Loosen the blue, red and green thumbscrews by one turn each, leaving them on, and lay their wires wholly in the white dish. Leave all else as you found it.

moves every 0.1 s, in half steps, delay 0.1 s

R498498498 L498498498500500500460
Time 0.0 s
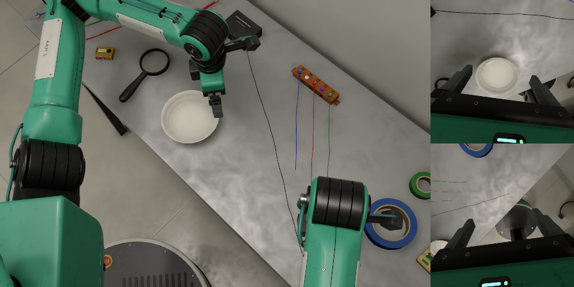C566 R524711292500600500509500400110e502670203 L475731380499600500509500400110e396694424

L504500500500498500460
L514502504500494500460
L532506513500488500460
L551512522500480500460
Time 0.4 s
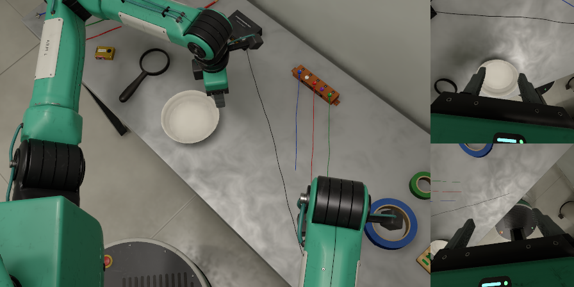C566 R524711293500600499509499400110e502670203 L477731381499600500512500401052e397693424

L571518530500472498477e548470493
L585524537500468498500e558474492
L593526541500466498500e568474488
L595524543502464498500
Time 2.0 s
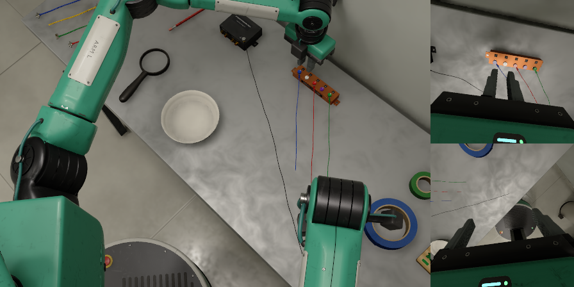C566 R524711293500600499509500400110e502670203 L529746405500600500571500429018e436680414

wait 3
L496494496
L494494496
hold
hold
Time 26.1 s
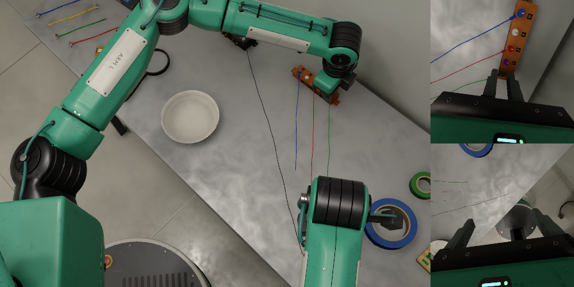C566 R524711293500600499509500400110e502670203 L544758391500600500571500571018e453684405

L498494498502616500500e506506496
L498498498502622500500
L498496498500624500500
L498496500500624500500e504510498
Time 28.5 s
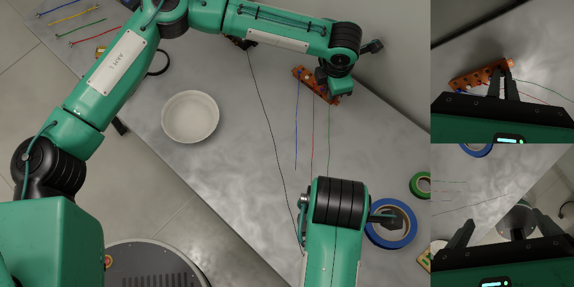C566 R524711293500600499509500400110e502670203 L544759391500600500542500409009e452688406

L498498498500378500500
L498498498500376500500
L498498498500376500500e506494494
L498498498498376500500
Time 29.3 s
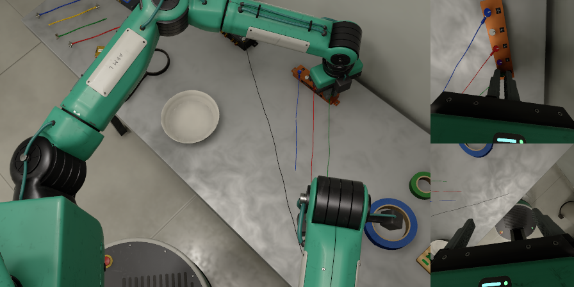C566 R524711293500600499509500400110e502670203 L544759391500600500587500549009e453685405

L498500498500426500500e506496494
L498500498500460500500
hold
L498500498500498500500
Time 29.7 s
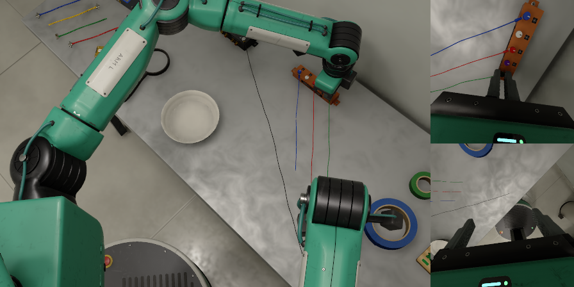C566 R524711293500600499509500400110e502670203 L544759391500600500557500582009e453683405

hold
L498500498500502500510
L498500498500502500505
hold
hold
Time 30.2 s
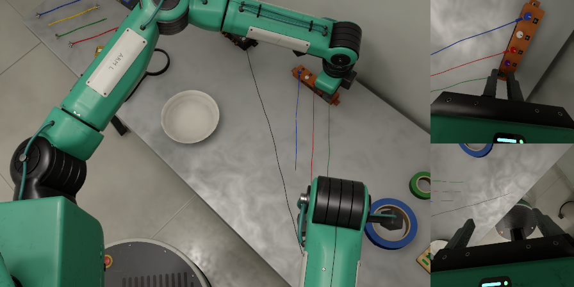C566 R524711293500600499509500400110e502670203 L544759391500600500557500582013e453684405

L496494498
L496484498
L496476498500504500500
L486470504500522500500
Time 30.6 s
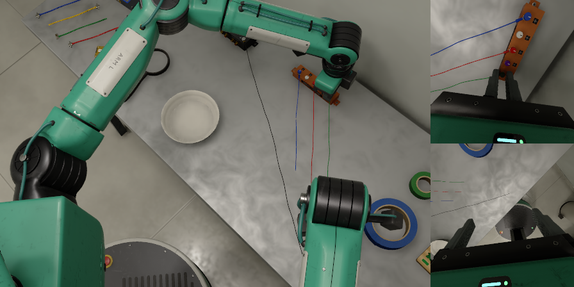C566 R524711293500600499509500400110e502670203 L543758391500600500557500582014e453683405

L472472509500544500500
L455484517500566500500e465500523
L445494518500584500500e455506529
L445498520500588498500e455508529
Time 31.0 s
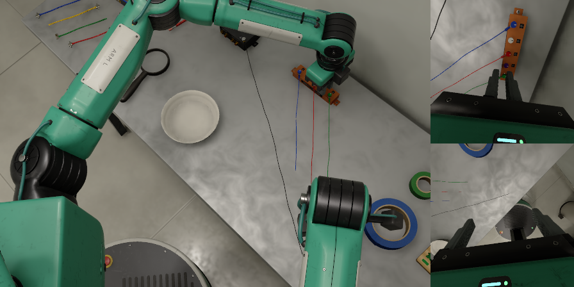C566 R524711293500600499509500400110e502670203 L538754393500600500578500563014e447682408

L449500518500582500500
L458500515502568500500
L466500511502554500500
L476498505500536500500
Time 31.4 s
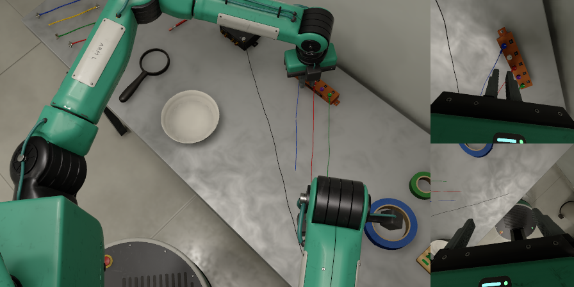C566 R524711293500600499509500400110e502670203 L528754397500600500600500509014e437684414

L484498504500522500500
hold
hold
hold
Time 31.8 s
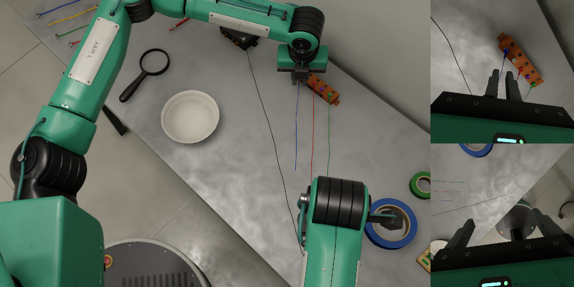C566 R524711293500600499509500400110e502670203 L525754398501600500600499491014e434686416

L498504498
L498514498
L498524498
L498528498
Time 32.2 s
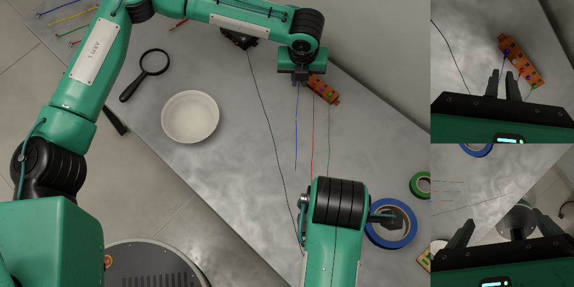C566 R524711293500600499509500400110e502670203 L525757398500600500600500491014e434686416

L498524498e514500494
L498520498500500500500e512498494
L498512498e510504496
L498506498
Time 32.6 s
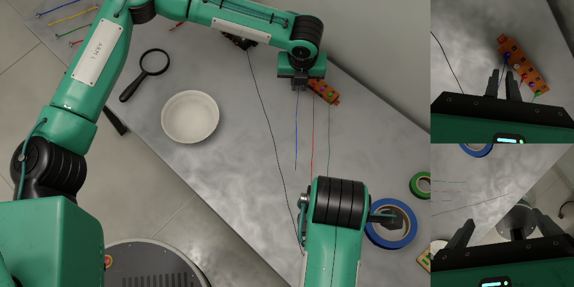C566 R524711293500600499509500400110e502670203 L525762398500600500600500491014e435687415

L498500498
hold
L498498498500500500486
hold
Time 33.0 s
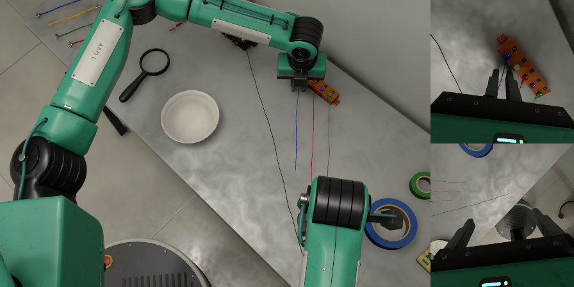C566 R524711293500600499509500400110e502670203 L525763398500600500600500491014e435687416

hold
hold
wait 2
L496496488
L495496476
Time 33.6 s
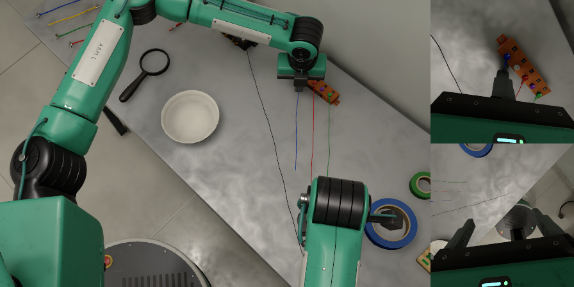C566 R524711293500600499509500400110e502670203 L525763398500600500600500491000e435687416

L495492464
L495482456500502500500
L493454454500510500500
L493424454500516500500e506472492
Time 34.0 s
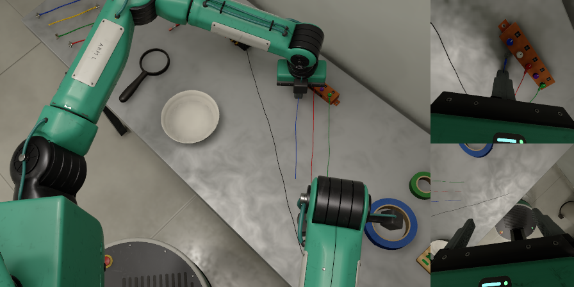C566 R524711293500600499509499400110e502670203 L525761392500600500600500490000e436687415

L493402456500518500500e502464492
L493394456500520500500e506466490
L493396458500520500500e508466488
L491394458500522500500e510464486
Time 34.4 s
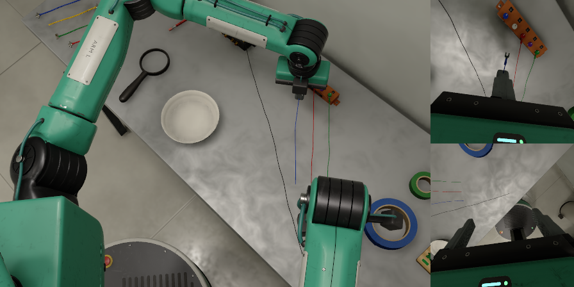C566 R524711292500600499509500400110e502670203 L524744383500600500598500478000e435681414

L485394462500524500500e504464488
L475396467500526500500
L457402479502528500500
L438410492502532502500
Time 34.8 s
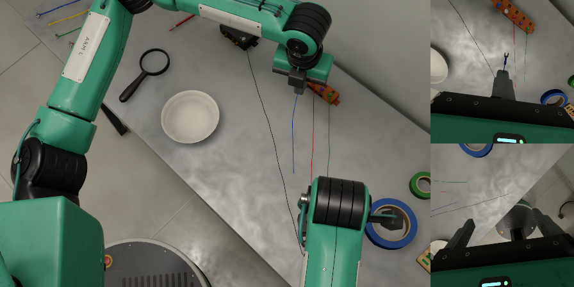C566 R524711292500600499509500400110e502670203 L521722375501600500592499462000e435673412

L420428510500532502500
L407446525500532500500e433512528
L401466541500532500500e421526532
L399480545500530502500
